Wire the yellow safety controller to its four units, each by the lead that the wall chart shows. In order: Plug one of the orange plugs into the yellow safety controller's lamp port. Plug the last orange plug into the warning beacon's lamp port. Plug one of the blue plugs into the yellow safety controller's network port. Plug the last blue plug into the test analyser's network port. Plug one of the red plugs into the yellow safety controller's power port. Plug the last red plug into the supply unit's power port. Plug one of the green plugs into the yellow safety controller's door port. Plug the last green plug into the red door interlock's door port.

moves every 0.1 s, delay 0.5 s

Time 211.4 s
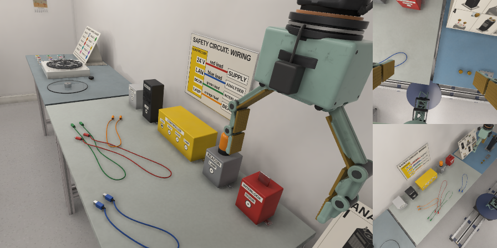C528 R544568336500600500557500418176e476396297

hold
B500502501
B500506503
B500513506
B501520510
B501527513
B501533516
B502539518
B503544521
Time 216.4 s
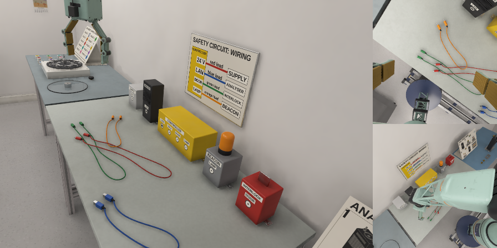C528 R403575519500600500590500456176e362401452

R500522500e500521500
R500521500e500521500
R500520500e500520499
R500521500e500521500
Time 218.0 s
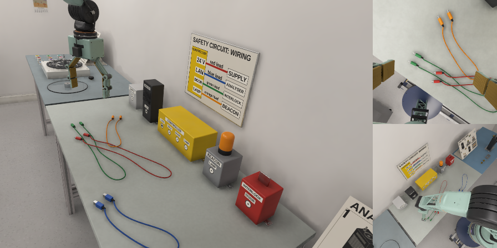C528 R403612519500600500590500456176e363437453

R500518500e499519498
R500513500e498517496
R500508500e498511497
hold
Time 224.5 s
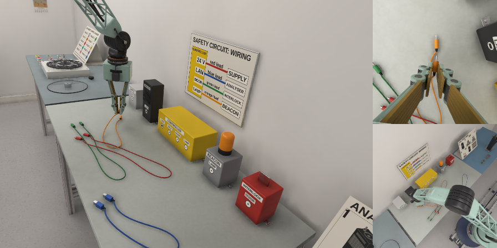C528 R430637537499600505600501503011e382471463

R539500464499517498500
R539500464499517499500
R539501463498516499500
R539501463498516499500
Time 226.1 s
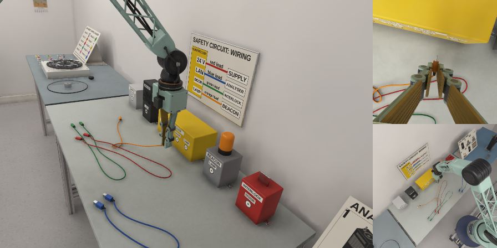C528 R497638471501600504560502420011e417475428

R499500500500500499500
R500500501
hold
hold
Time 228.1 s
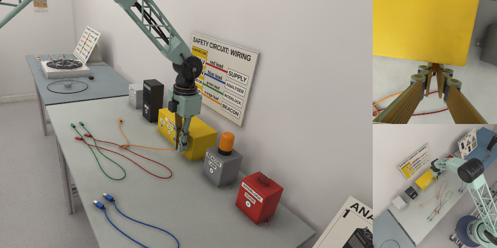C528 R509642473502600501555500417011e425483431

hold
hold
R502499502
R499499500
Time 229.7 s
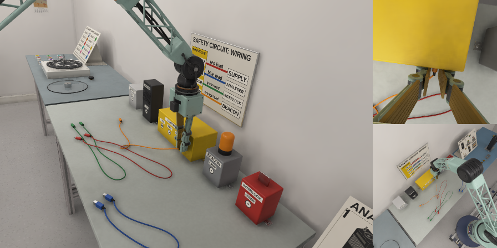C528 R511641474503600502555500417026e425484431

R493476502500497500500
R479475513500492500500
R467487525500486500500
R461496531499482500500
R460500532499481501500
R461503532500481501500
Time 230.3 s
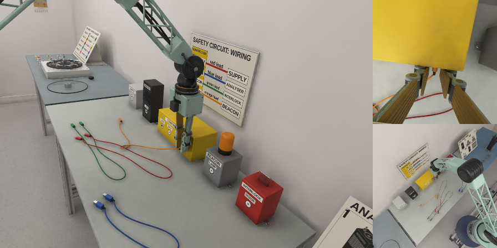C528 R511641474503600502555500417026e424483431

R463502531500481501500
R464502529500480502500
R465503529500480502500
R466502528501481501500
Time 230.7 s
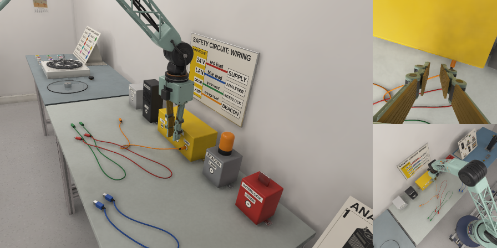C528 R499633483504600502570499429026e415476434

R466502528501481501500
R467503527501481502500
R467502527501481502500
R467502527501481501500
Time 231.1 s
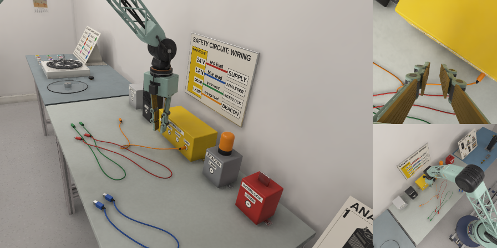C528 R483634497503600502588499452026e407474442

R466502528501481501500
R465503529501481501500
R464503529500481501500
R462502531500480501500
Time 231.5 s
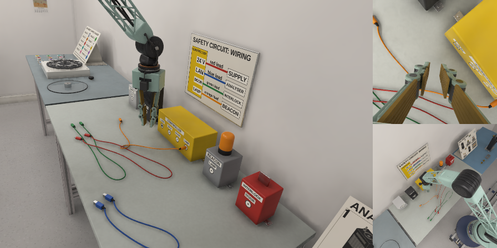C528 R471635508502600502597499476026e400473449

R461503532501481501500
R461505532501482501500
R463509530501484501500
R474514522501489502500
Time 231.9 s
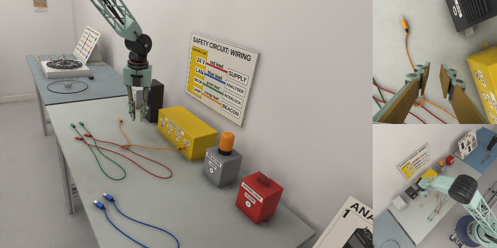C528 R457636521501600503600499505026e393473457

R486516511501494502500
R496511504
R499504501
R500500499501500500500
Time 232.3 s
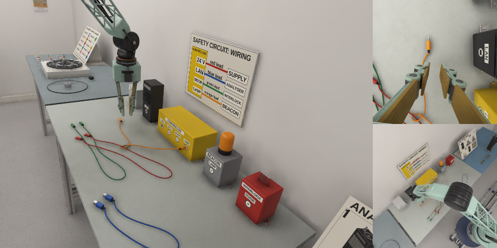C528 R439637537500600502593499536026e385474465

hold
R500500500
hold
hold
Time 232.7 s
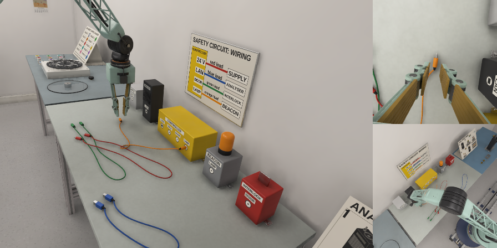C528 R431643543499600502588500547026e383477471

R500507500
R501513501500499500500
R501515501
R500511500
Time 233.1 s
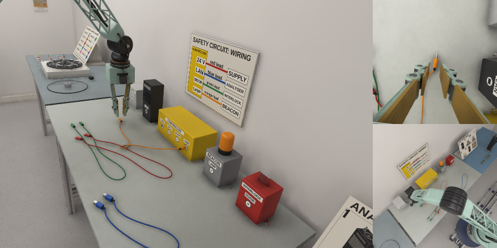C528 R431643543499600503588500547026e383477471

R500509499
R500509500
R500509500
R500508500
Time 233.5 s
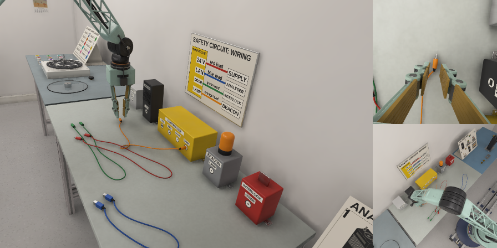C528 R431646544499600503588500547026e384478472

R500505500
R500502500
hold
R500500500500500500473
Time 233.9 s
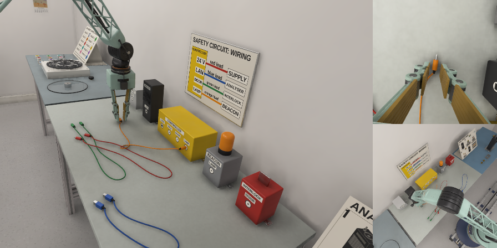C528 R432650543499600503588500548026e385481474

hold
hold
hold
hold
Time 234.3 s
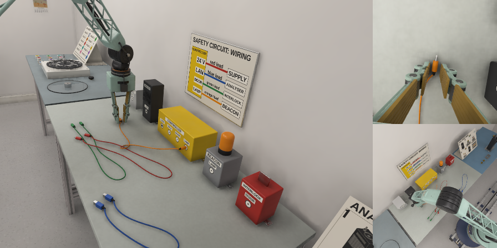C528 R431652543499600503588500548026e386482475

hold
hold
hold
R500487500
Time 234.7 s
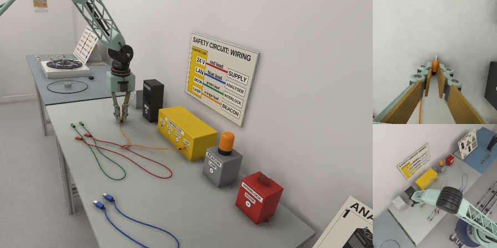C528 R431652543499600503588500548012e386482475

R501474499500501500500
R506464492500505500500
R514466485500509501500
R524477473500511501500
R533490463499512501500
R537500459499514501500
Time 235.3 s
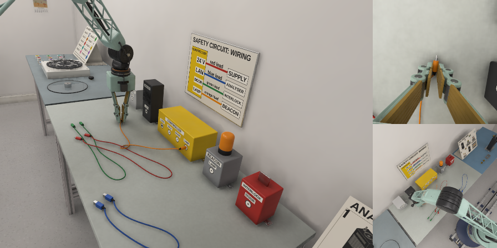C528 R432651544499600503588500548011e386481474

R537500458499515500500
R537500458499515499500
R537500458498515499500
R537501458498516499500
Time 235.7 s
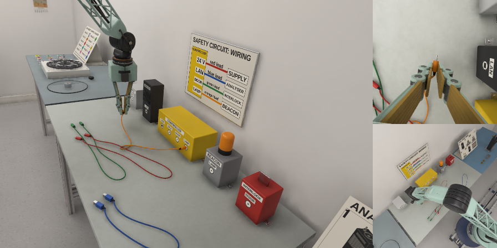C528 R437637537499600504593499537011e385473465

R536501459498517499500
R536500458499517499500
R536501458499517499500
R537500458499517499500
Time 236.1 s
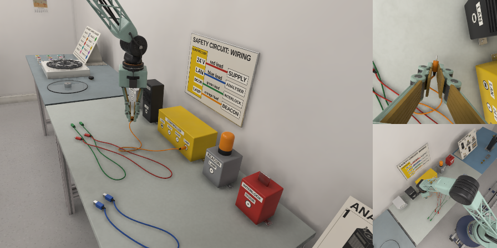C528 R452637518499600505599501517011e393471454

R537500459498517499500
R537500459498517499500
R536501459498517499500
R536501459498517499500
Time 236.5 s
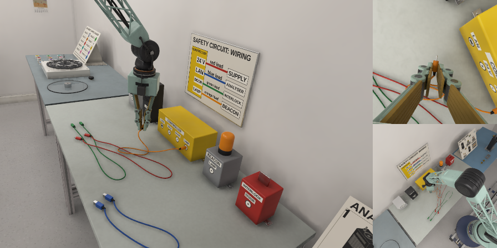C528 R467637500499600505600501492011e401470444

R537501459499516499500
R537501459499516499500
R537501458499516498500
R537500458498516498500
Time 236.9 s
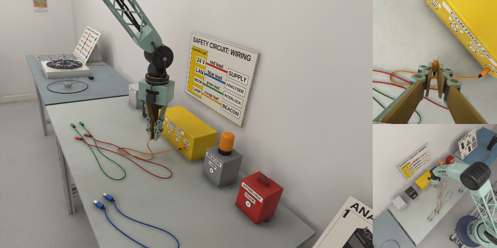C528 R481637483500600504595501469011e409471433

R537500458498515499500
R537500459499514499500
R537501460499513499500
R538504467499512498500
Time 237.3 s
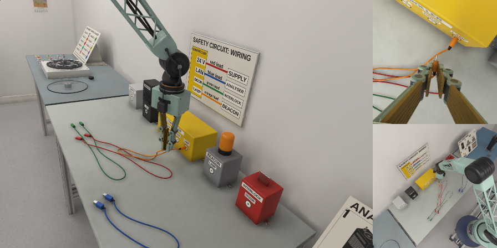C528 R495637465500600504585502447011e418473423

R538508477499510498500
R531510492498507498500
R522509503
R511507506499501498500
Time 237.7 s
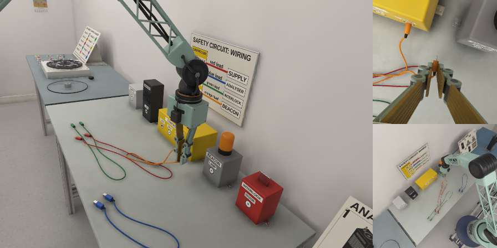C528 R513637444501600503568502427011e426477413

hold
hold
hold
R500500501
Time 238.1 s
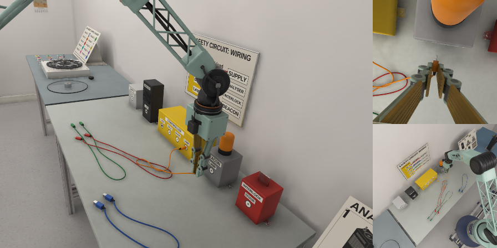C528 R527640433501600503556502417011e435484408

R501500502
R503499504
R504499504
R505500504
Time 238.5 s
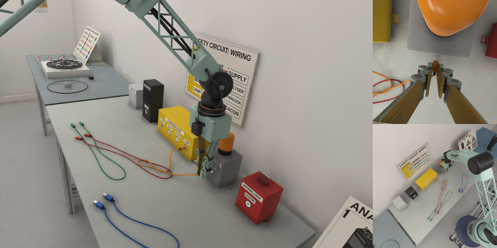C528 R530642434502600502555500417011e436486409

R505500503
R504500504
R504500504
R506500505
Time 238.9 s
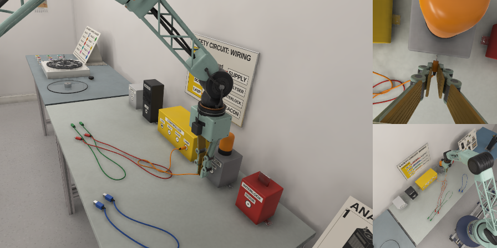C528 R530641434503600502555500417011e436487409

R506499505
R506499505
R506499505
R507499506
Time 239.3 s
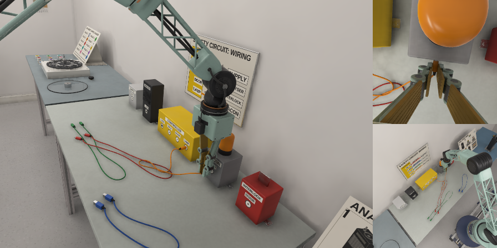C528 R532641436502600502555500417011e438488410

R506499506
R505499504
hold
hold
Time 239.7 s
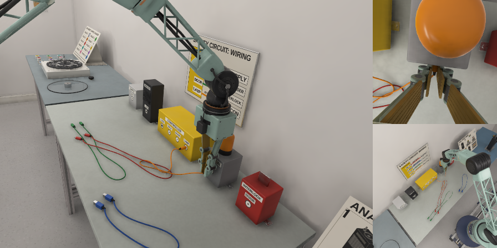C528 R534641437502600501555500417011e439490411

R502499502
R499499500
R498499500
hold
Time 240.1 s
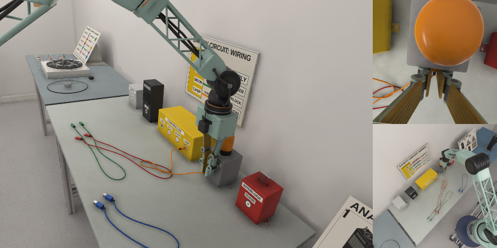C528 R535641438501600501555500417011e440491411

hold
R499499501500500500514
hold
R500499501
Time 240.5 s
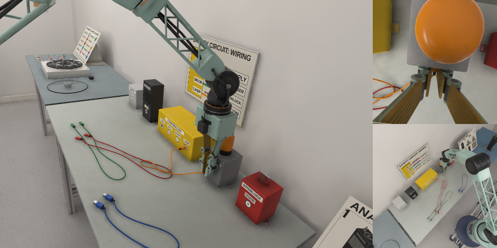C528 R535642437503600502555500417011e439490411

hold
hold
hold
hold
